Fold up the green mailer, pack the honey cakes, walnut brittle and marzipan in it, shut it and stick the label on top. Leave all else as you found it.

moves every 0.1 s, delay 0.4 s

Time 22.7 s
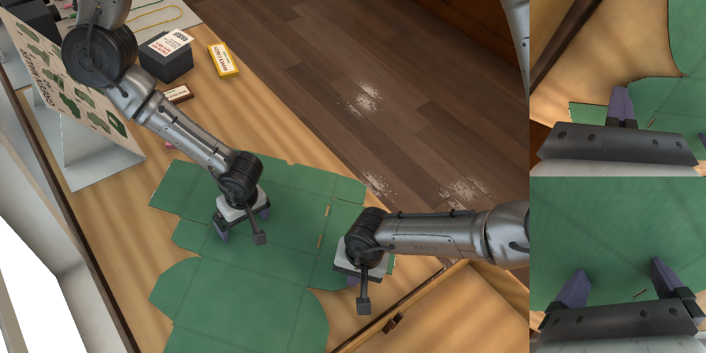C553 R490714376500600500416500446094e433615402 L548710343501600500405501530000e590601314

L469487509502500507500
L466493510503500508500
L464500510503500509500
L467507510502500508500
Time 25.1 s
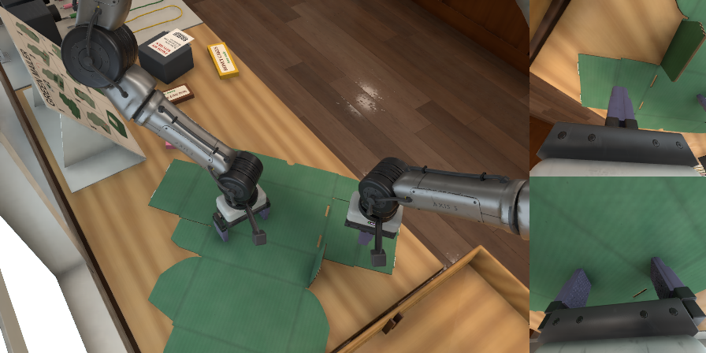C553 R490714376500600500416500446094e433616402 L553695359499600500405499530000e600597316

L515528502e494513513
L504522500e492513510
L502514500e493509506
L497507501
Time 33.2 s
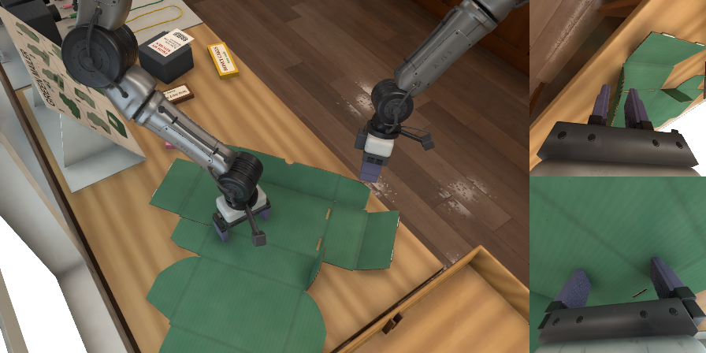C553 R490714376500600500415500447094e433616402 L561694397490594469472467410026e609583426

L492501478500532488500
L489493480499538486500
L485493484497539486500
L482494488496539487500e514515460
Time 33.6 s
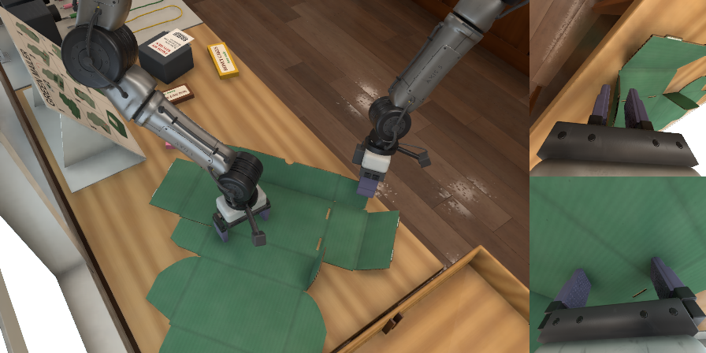C553 R490714376500600500415500447094e433616402 L560703391488594467466465413026e603588427

L480494490496540488500
L480495493496540488500
L478496496496539488500
L477498500496539487500e494517470
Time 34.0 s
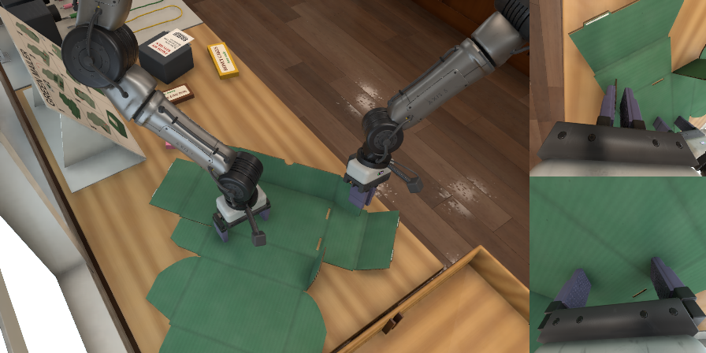C553 R490714376500600500415500447094e433615402 L554701383490595470419475448012e611595410

L477499503496539487500e491518472
L479500507496539488500e489516476
L481501509496539488500
L484502511496539487500
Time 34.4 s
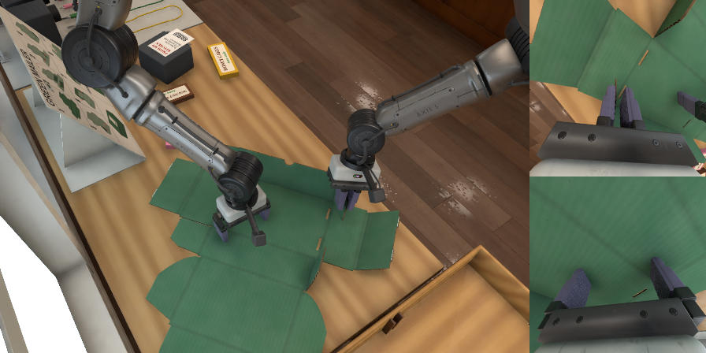C553 R490714376500600500415500447094e433616402 L545699380489595470401490505012e613601396

L486502512496539487500
L489502513497540488500
L490503514497540488500e486511483
L492504516496539488500e484511485
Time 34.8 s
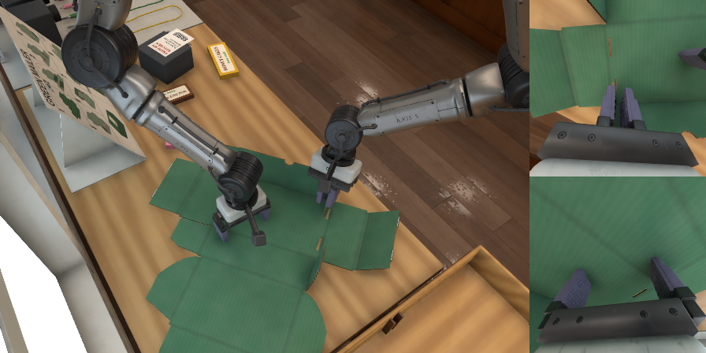C553 R490714376500600500415500447094e433616402 L536699383489595470421510560012e608608385

L493505517496539487500e483510488
L496505517496539487500e484509489
L498504515496534489500
L502500504499507498500
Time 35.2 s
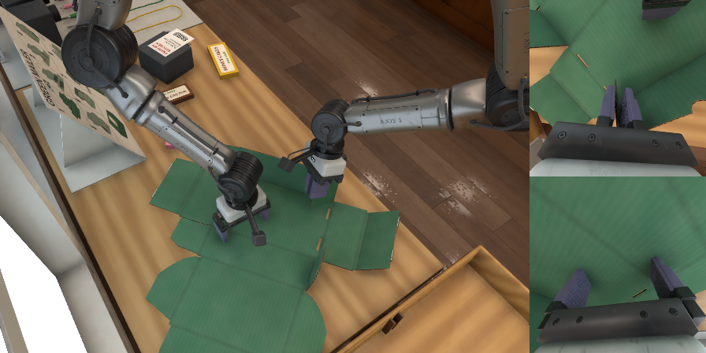C553 R490714376500600500415500447094e433616402 L530700389489595470472526592012e602613378

L504496492503478507500
L507493486505465511500
L508492485505462512507
L510490486504462512500e517489510
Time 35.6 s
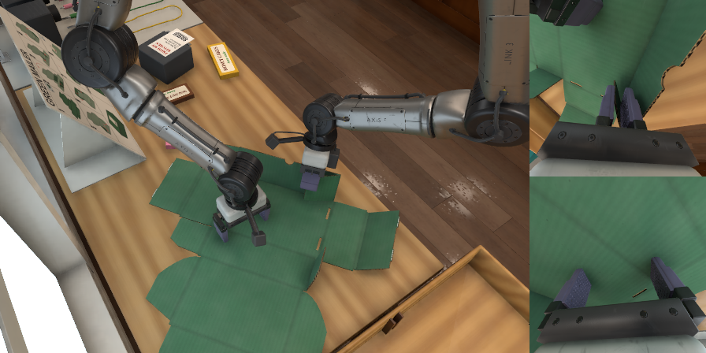C553 R490714376500600500415500447094e433616402 L528702395489595469524532592013e595617374

L511487489504463512500e518488511
L513478493504463512500e522484515
R499507502500499500460 L513473496505464510540e523482517
R498496502500501500460 L500484493510470504540e506494510
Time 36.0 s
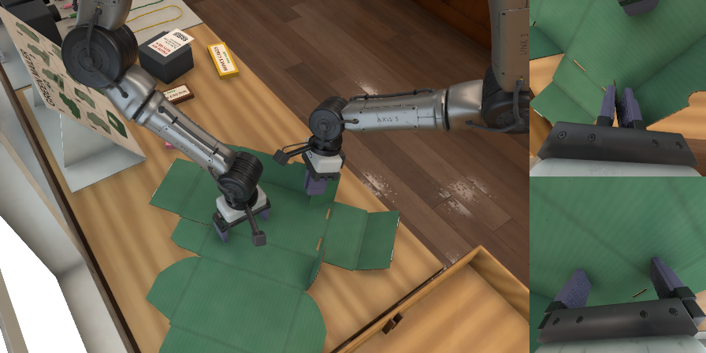C553 R490714376500600500415500447094e433616402 L531699389489595470471526592012e601614378

R494484504500505500460 L483500487516477499540
R476482511500512500500 L471510483518481497540
R460490522500519500460 L472516483517482497540
R453497529500522500460e461492536 L478526486513486498538
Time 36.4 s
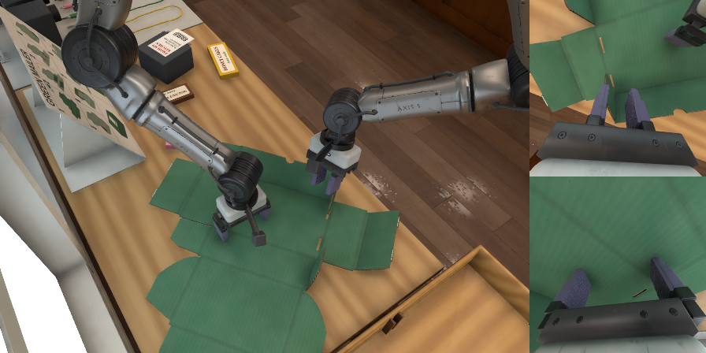C553 R490714376500600500415500447094e433616402 L536690387491596473424511564033e610607383

R453499530500522500460e464490537 L484535487507491499500
R453499527500522500460e467488538 L488540486502494500500
R453500529500522500460e470487539 L491540488500495500500
R453500529500522500460e473486539 L495528493
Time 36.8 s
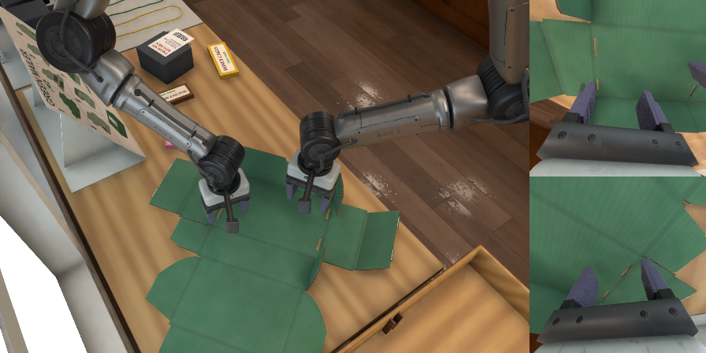C553 R479708383500600500406500466063e422614409 L525695380499600496409501541069e601613383

R453500529500522500465e476484538 L498515498
R454501528500522500500e479483536 L501508500
R457503527500521500500e483485532 L500505500
R471510518500514500500 L501507500500500500500
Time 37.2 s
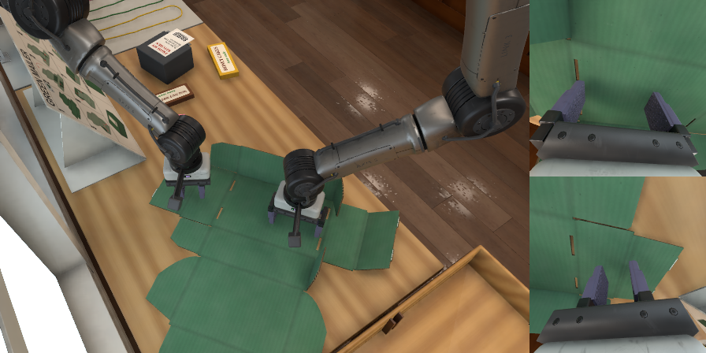C553 R458708395500600500400500498031e407609426 L520712374500600500405500532094e589619380

R487516508500506500500 L501509500
R497516501
R499512500
R504507499500500500500
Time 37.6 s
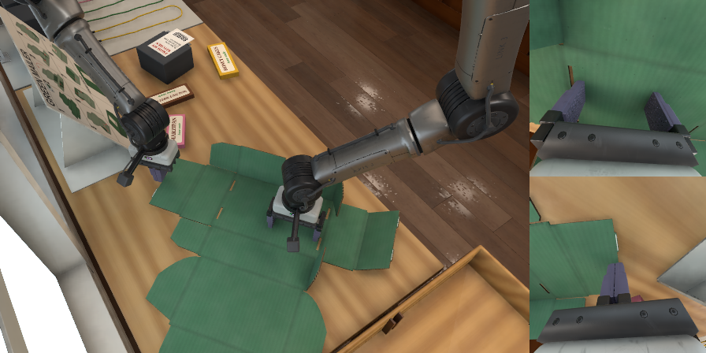C553 R439708407500600500405500530000e398602441 L520714374500600500405500532093e586620379

R508502498
R507501498
hold
hold
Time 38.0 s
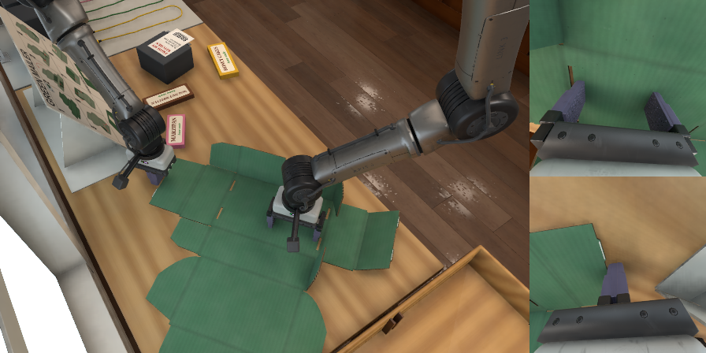C553 R438715408500600500405500532000e400604442 L520714374500600500405500532093e586620379

R504499498
R504497498
R504492497
R505486497
R509480496
R512477495
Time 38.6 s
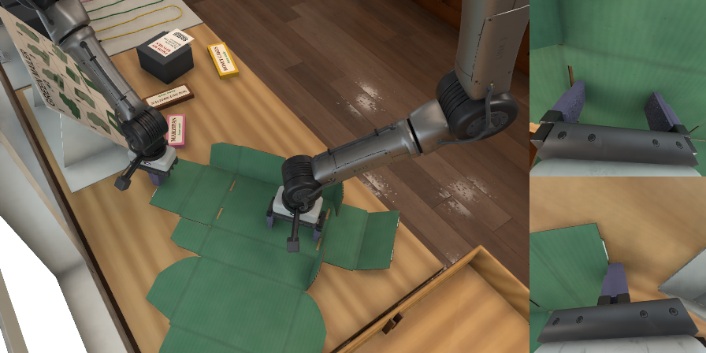C553 R439715408499600500405499532000e401605441 L520714374500600500405500532093e586620379

R517476493e494494499
R522477491
R527481490
R529485489
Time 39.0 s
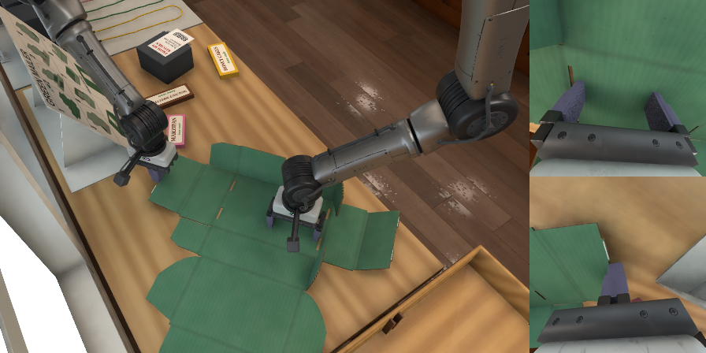C553 R440709407499600500405499533000e399602443 L520714374500600500405500532093e586620379

R531491489
R529495490499502499500
R524493498499512499500
R519485507500522500500e508506513
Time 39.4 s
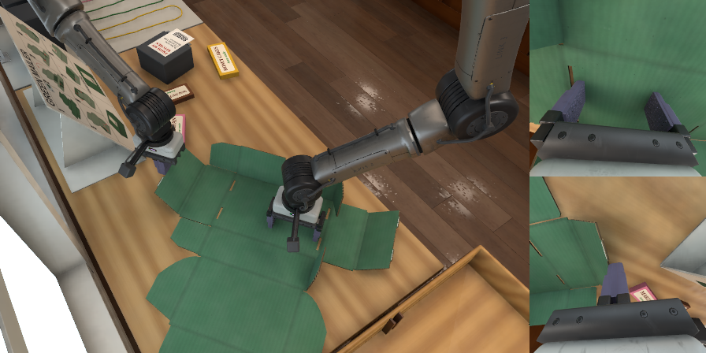C553 R446699405499600501405499533000e397601443 L520714374500600500405500532093e586620379

R517483512500527500500e508504519
R516485513497529499532e510503526
R516492523491531498500e513501541
R515498530484533498500e518498553
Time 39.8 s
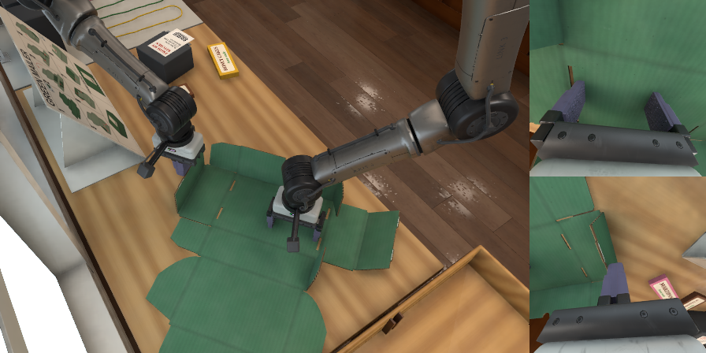C553 R458695402500600500408500540000e401605442 L520714374500600500405500532093e586620380

R515502535481533499500e523495558
R514504536479533499500e528494556
R514505536478533499500e533494552
R512506533480531499500
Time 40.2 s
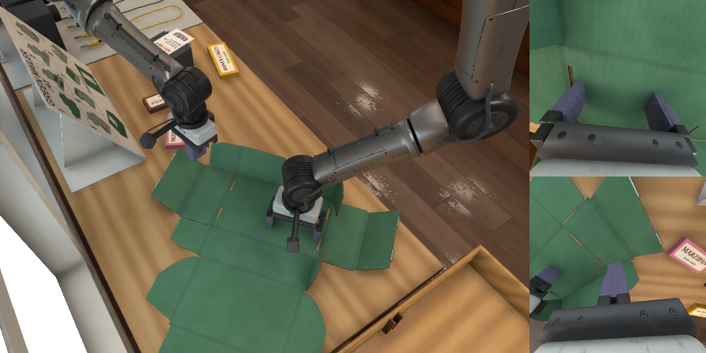C553 R466689408501600494434505575000e406606454 L520714374500600500405500532093e586620380

R507510519487520499500e530498528
R501514503494508500500e521502512
R498510497e511503504
R499504499500500500500
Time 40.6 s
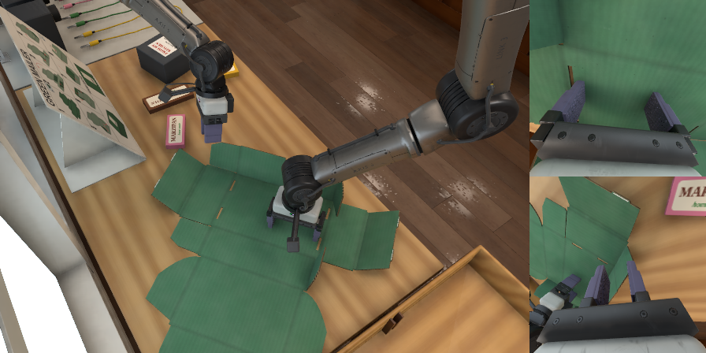C553 R472691423492594466478532592032e418604478 L520714374500600500405500532093e586620379

hold
hold
R499500501
hold
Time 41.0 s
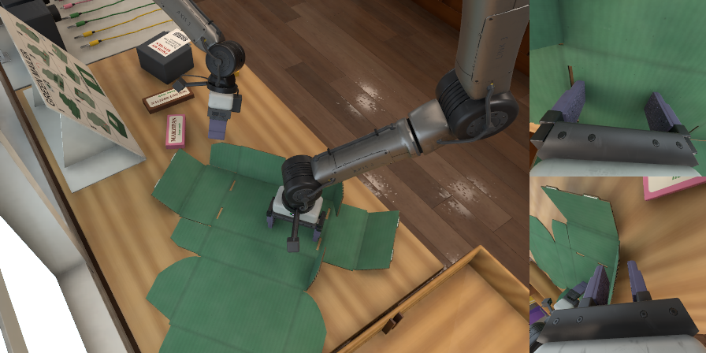C553 R474695427485589457495543590032e428604485 L520714374500600500405500532093e586620379

hold
R498500501
hold
R499500501
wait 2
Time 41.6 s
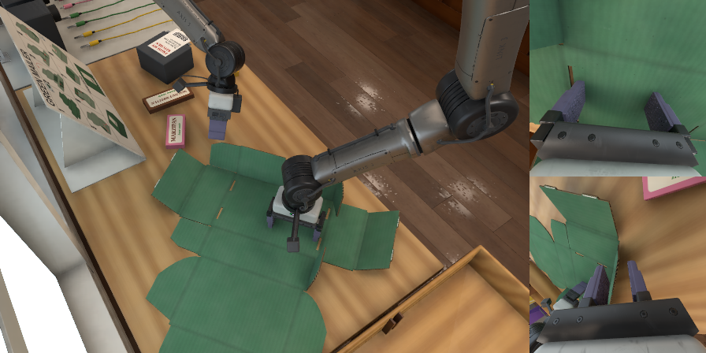C553 R474695427486589457495543590032e428604485 L520714374500600500405500532093e586620379

R497518491e515507499
R494532482500498501480e526513496
R494519478504490504500e511512489
R495499479508481508500e490507482
R497491478507476510500e484506479
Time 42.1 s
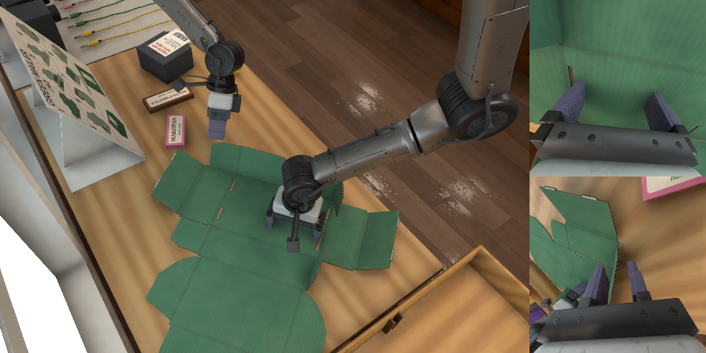C553 R473696427486589457495543590032e427604485 L520714374500600500405500532093e586620379

R503491479505475510500e487506479
R507492479504475510500e491508479
R510493480504474511500e495509478
R513494482504471513500e497509476
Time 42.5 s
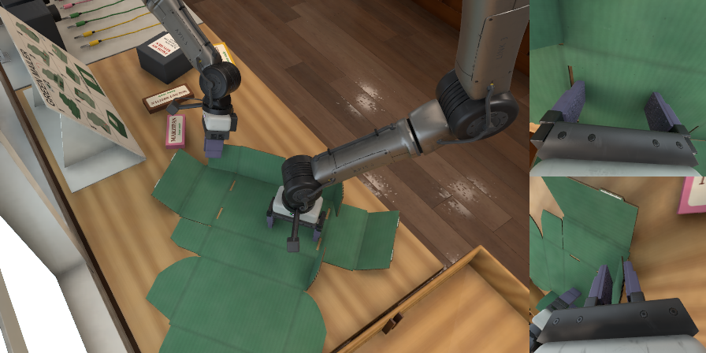C553 R471702417486591460474535590017e431609481 L520714374500600500405500532093e586620379

R516495483505468514500e498509474
R518497486505465515500e499510473
R520498489505463515500e501510472
R520499493506462516500e502509472
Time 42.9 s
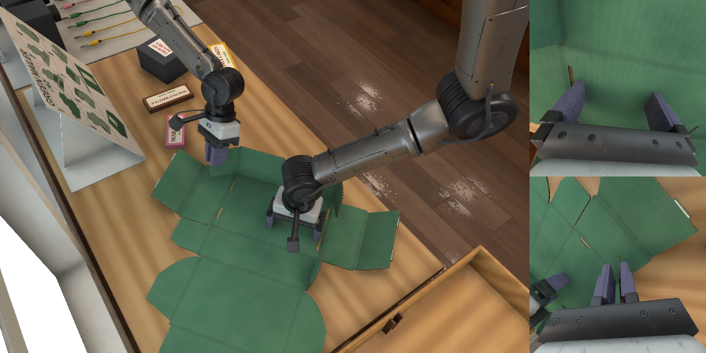C553 R475699409487591461436522574012e427612471 L520714374500600500405500532093e586620379

R520501495506462516500e504508473
R520502498505462516500e505508474
R518503501505463516500e505507474
R517503503506463516500e505506474
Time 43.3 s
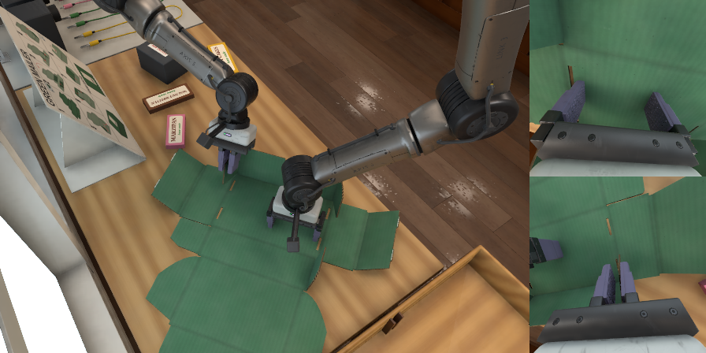C553 R483697403487591461405500531012e427616460 L520714374500600500405500532093e586620379

R516504505506462516500e507505475
R516505507505462516500e508504476
R515506508505462516500e509504477
R513506510506463516500e509504477
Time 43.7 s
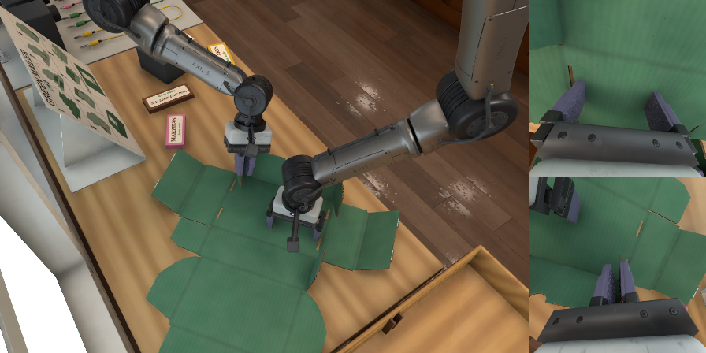C553 R491698402487591461407475474012e429620448 L520714374500600500405500532093e586620379

R510506510505468514500
R501501503501493503500
R492495495498521491500
R487492493496534486500e491497520
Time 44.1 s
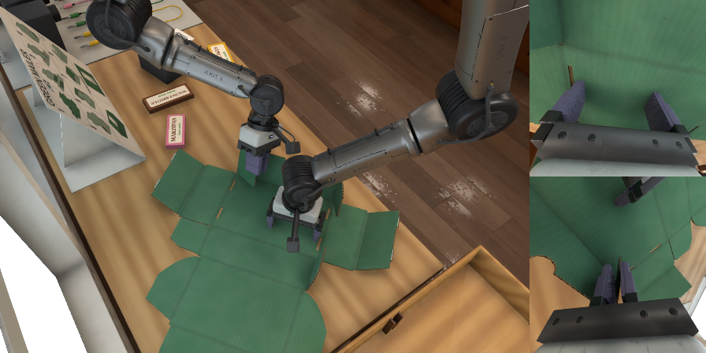C553 R498701405487591460444460427012e432621438 L520714374500600500405500532093e586620379

R486491494495536484508e490496521
R485489496495536484500e490495524
R484486499495536485500e491494527
R486478505495536485500e490492531
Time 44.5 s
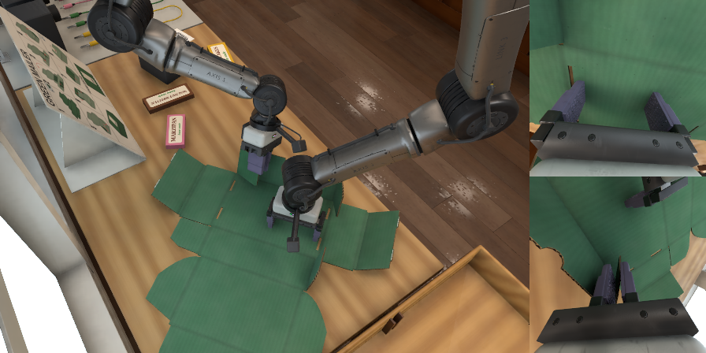C553 R498700405487591461443461428012e433622436 L520714374500600500405500532093e586620379

R485473507497534485480e487490531
R477480494509525488500e481490509
R468492478522515489500e475492482
R464499468525510490500e474493470
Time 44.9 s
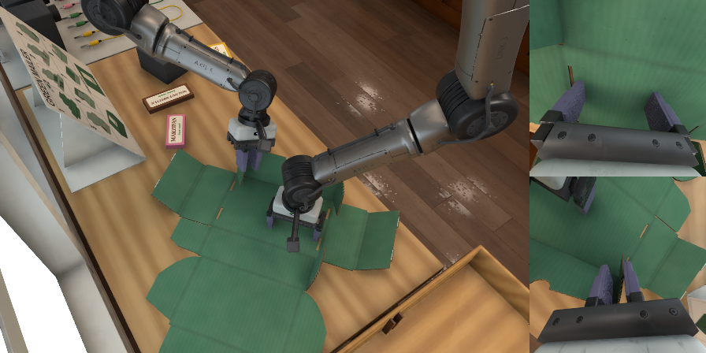C553 R492695404487591461407475473021e428620446 L520714374500600500405500532093e586620379

R463502469522509491500e477493470
R461508469513510494500e482493477
R460514469505511497500e487494483
R461520471501511499500
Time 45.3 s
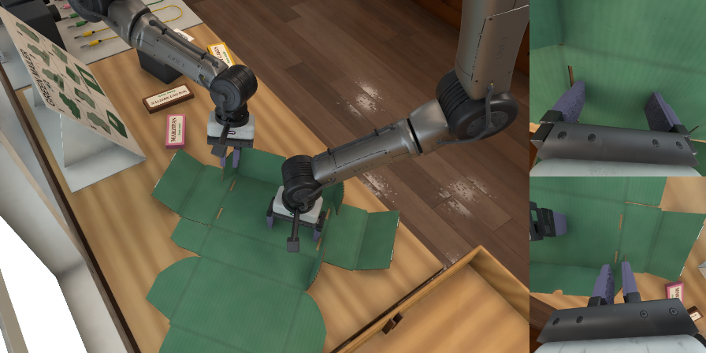C553 R481688399494598483400494504011e420616450 L520714374500600500405500532093e586620379

R462524471500510500500
R465530475500509500500
R470534478500508500500
R481533487500505500500
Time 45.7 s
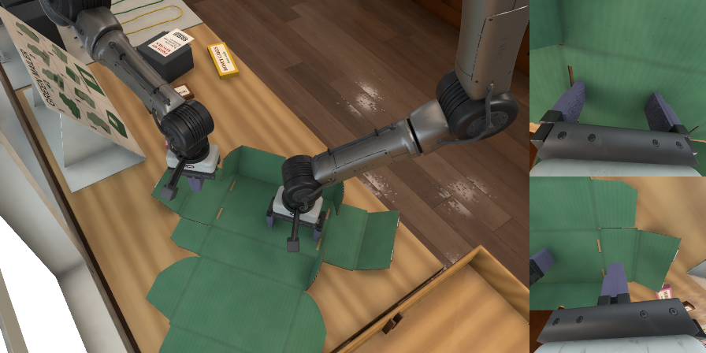C553 R465692386501600500402501519000e412613440 L520714374500600500405500532093e586620379

R491529494
R497522499
R499514500
R504507500
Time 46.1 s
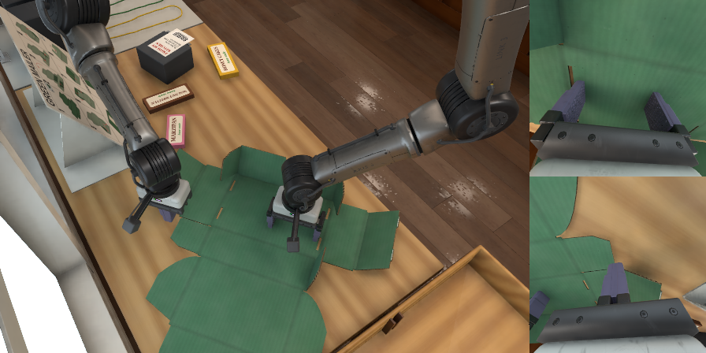C553 R450706375501600500405501532000e413613434 L520714374500600500405500532093e586620379

R507502499e504501495
R506500498
R503500499500501500500
hold
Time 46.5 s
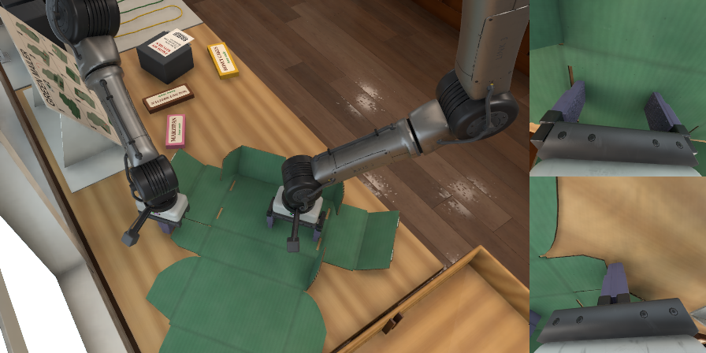C553 R450714375501600500405501532000e418616430 L520714374500600500405500532093e586620379

hold
R503498499
R503496499
R504492499
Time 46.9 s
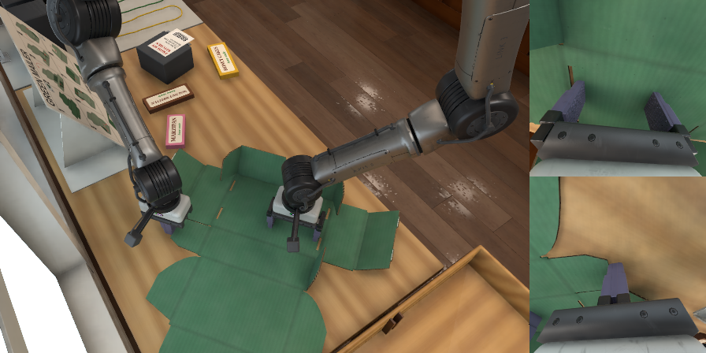C553 R451715374500600500406500533000e419616429 L520714374500600500405500532093e586620379

R505487498
R508482497
R511478496
R516477495
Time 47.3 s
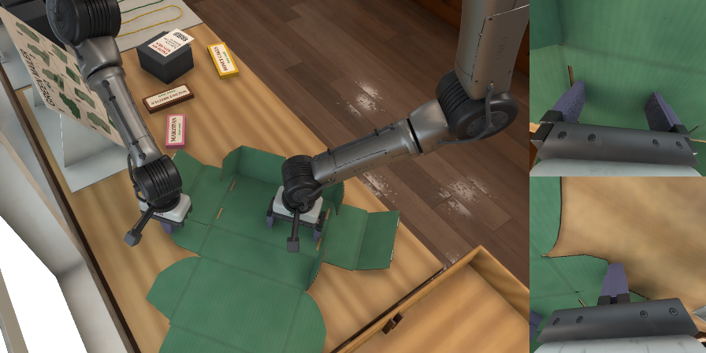C553 R451713374500600500406500533000e419616429 L520714374500600500405500532093e586620379

R520479493499498499500
R524483492498489496500
R527487491497479494500e496497488
R530493491496474493500e498498483
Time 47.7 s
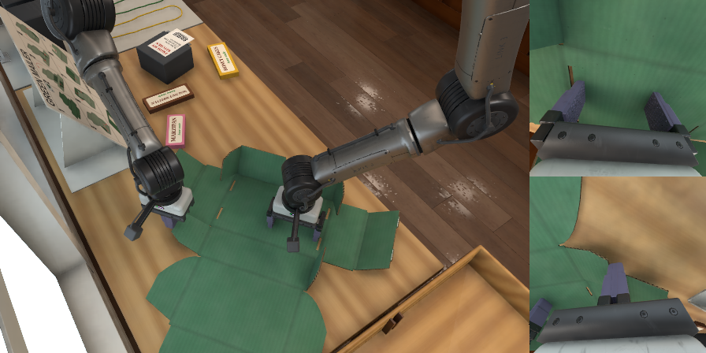C553 R453705374500600501406499533000e416615431 L520714374500600500405500532093e586620379

R532500491495472492500
R531509492495471493500
R528517495495471494500
R524523497495472495500
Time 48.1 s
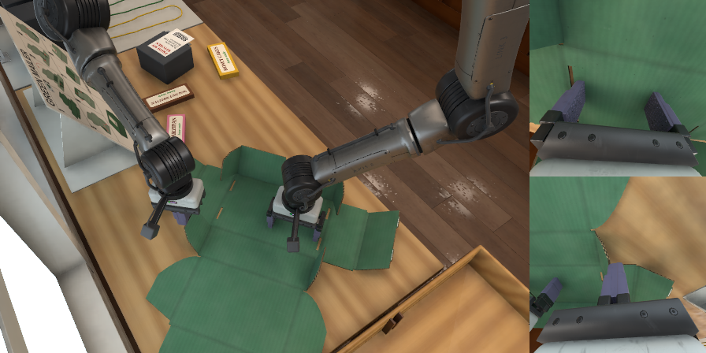C553 R462697370504600498401505513000e415614429 L520714374500600500405500532093e586620379

R519528500494472496540
R514531501493473496540 L501509500
R512524496492474496540
R503499499495478502540e496494483
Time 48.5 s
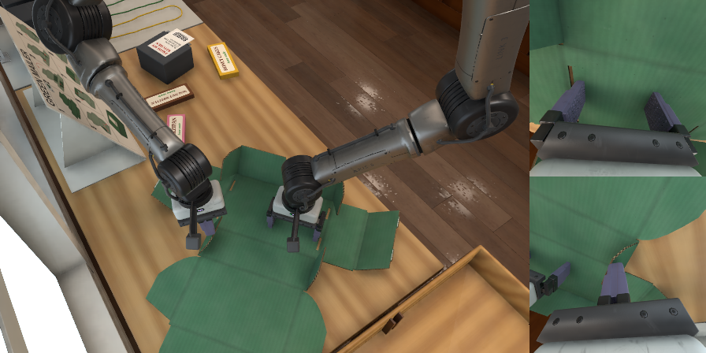C553 R475699364518598492405515471000e417614420 L520714374500600500405500532093e586620380

R495471502499483508540
R491459503500485510540
R492461503500485509540 L501508500
R491477503501487508540 L501501500
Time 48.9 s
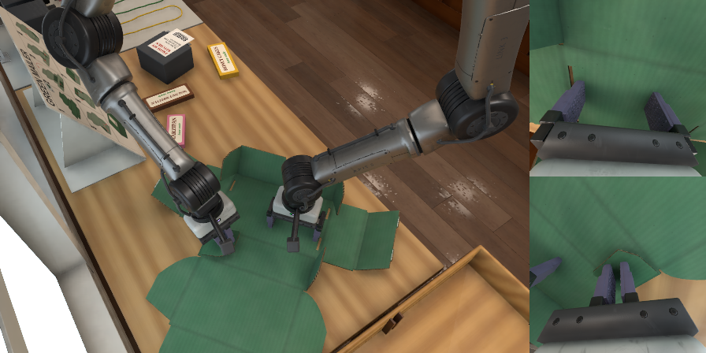C553 R481710364526596491422515439012e423615413 L520714374500600500405500532093e586620379

R490494504501489506540 L499494501
R490503505501490505537 L492490505
R489504504501490505500 L483491510
R488504503501490505500 L477498512
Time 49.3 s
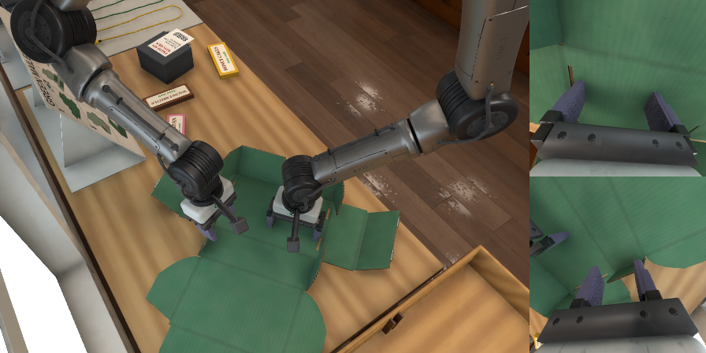C553 R478694365514599495441504420053e414609408 L520714374500600500405500532093e586620379

R489504504501490505500 L479505511
R490504504501490505500 L487508507
R491507503501491504500 L495509502
R495522502501494502500 L500508499
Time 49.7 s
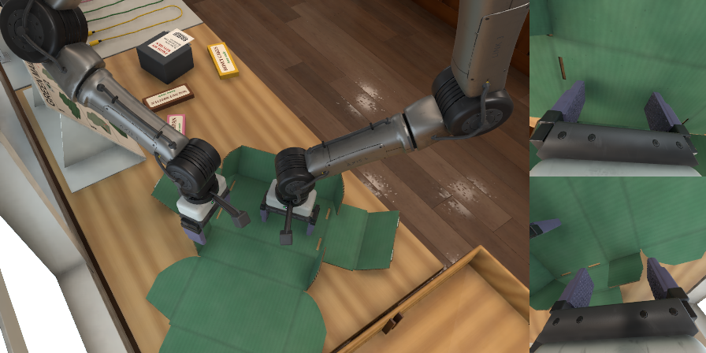C553 R474695367507600498454501411089e412607406 L515711377500600500405500532094e585620381

R498535501e518509496 L501507500
R501526501 L501509500
L501511500
hold
